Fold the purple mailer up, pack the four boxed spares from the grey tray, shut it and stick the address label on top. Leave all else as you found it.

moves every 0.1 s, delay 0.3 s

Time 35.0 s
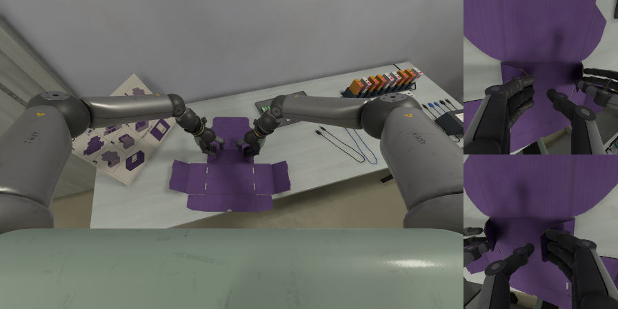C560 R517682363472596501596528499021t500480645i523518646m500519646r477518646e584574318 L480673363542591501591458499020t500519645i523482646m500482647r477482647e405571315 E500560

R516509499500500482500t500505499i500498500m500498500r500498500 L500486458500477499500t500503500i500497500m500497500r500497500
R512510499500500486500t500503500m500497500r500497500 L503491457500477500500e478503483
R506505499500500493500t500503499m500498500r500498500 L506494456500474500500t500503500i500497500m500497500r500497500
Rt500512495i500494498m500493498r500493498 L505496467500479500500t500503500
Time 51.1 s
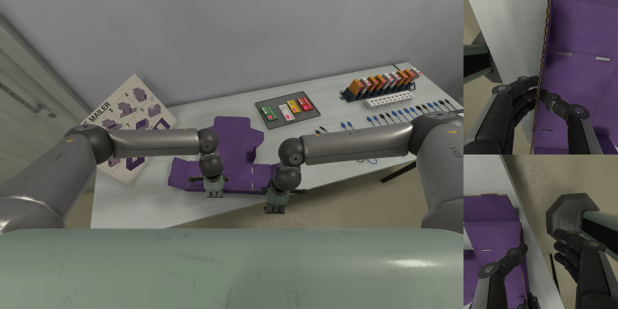C560 R537676302500600500499500400043t500469645i523530647m500530647r477530647e604578307 L483685317500600500501500600000t500505640i523492645m500491645r477490646e413592311 E500560

R492519499500503500500
R492519500500503500500
R496513508
R500507518
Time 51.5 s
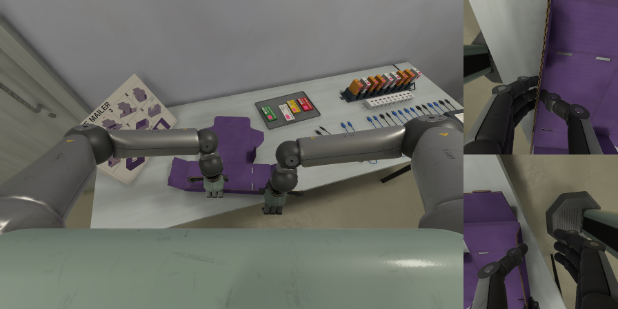C560 R534683302500600500496500400043t500469645i523530647m500530647r477530647e602582307 L483685317500600500501500600000t500505640i523492645m500491645r477490646e413592311 E500560

R500503522
R499501523t500498500
R493500522t500498499
R488500522
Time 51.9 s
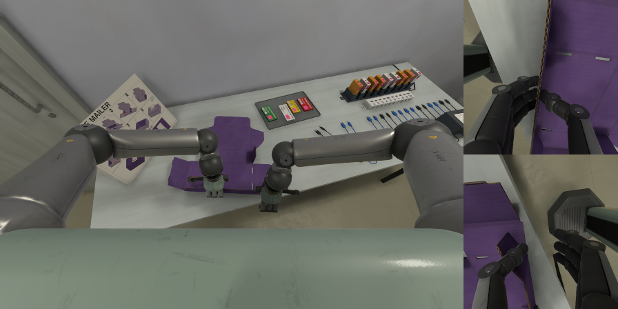C560 R534686309500600500495500400043t500469645i523530647m500530647r477530647e600583308 L483685317500600500501500600000t500505640i523492645m500491645r477490646e413592311 E500560

R483499519
R480499515r500499500
R478500509
R477500505i500498500m500498500r500498500e478502509
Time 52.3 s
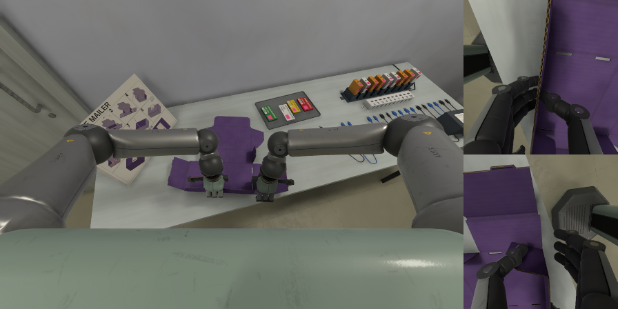C560 R528686318500600500495500400044t500468644i523530647m500530647r477530647e595582311 L483685317500600500501500600000t500505640i523492645m500491645r477490646e413592311 E500560

R479499502i500499500m500499500r500499500e481501508
R482499500t500509499i500495499m500495499r500495499e484501506
R486500497t500521494i500489497m500489497r500489497
R488500496t500531488i500483495m500483495r500483495
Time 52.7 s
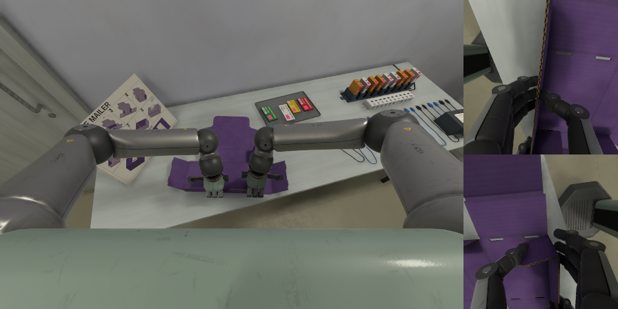C560 R520686320500600500495500400044t500468644i523529647m500529647r477530647e586583315 L483685317500600500501500600000t500505640i523491645m500491645r477490646e413592311 E500560

R490500497t500525490m500485496r500485496
R491499497t500517494i500486496m500485496r500485496 L499507499
R494499497t500503501i500494500m500491499r500489498
R494499497i500497501m500494500r500492499
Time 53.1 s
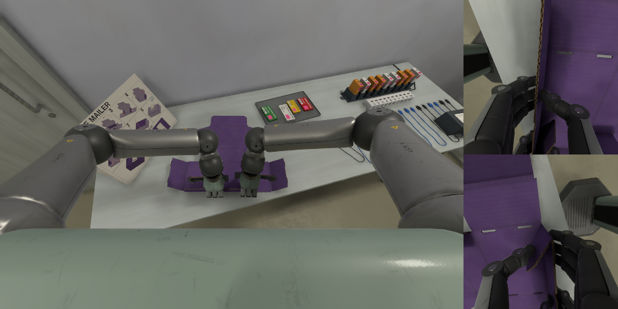C560 R514686319500600500495500400005t500493636i523514642m500515643r477516644e580584316 L483685317500600500501500600000t500504640i523490645m500491645r477492646e413592311 E500560

R497498499t500501500i500500499m500499499r500498499
R500499501t500503498r500500499
R504499502t500502498m500500499r500501499
R507498503t500503498i500499499m500499499r500499499
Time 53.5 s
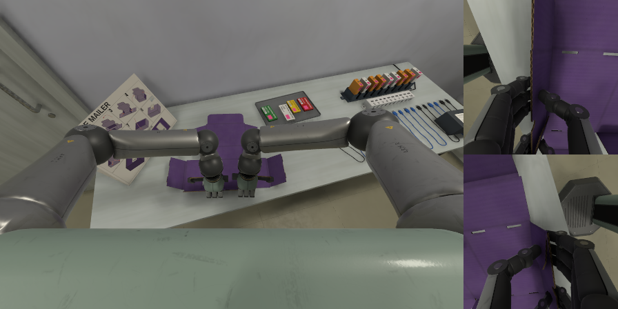C560 R513686318501600500495500400004t500492638i523513643m500514644r477515645e579585315 L482686316500600501501499600000t500504639i523490646m500490645r477492646e413592310 E500560

R510498504t500502499m500499499r500499499
R513499504t500500499i500501500m500500499r500500499
R515500503t500496500i500504500m500504499r500503499
R517500501t500487503i500510502m500509501r500507500 Li500517492
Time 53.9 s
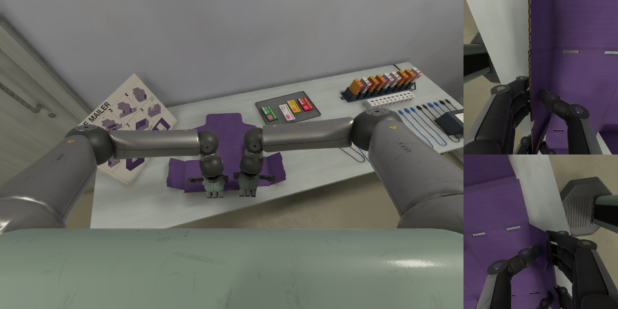C560 R516686319500600500495500400004t500493637i523513643m500515644r477517645e582584315 L483686317500600501500499600000t500504640i523489646m500490645r477492646e413592310 E500560

R517499499t500480506i500511503m500512502r500510501
R515499498t500482507i500505503m500507503r500507502
R512500496i500505502m500505502r500505502
R509500495t500493503i500504501m500503501
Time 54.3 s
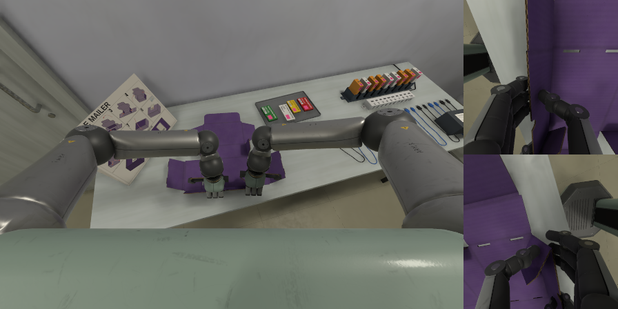C560 R523686320500600500495500400026t500481641i523523645m500525645r477525645e588583313 L483686316500600501500499600000t500504639i523489646m500490645r477492646e413593310 E500560

R507496494t500493501i500508500m500506500r500505500
R506493494t500493501i500508501m500506500r500505500
R503494496r500504500
hold
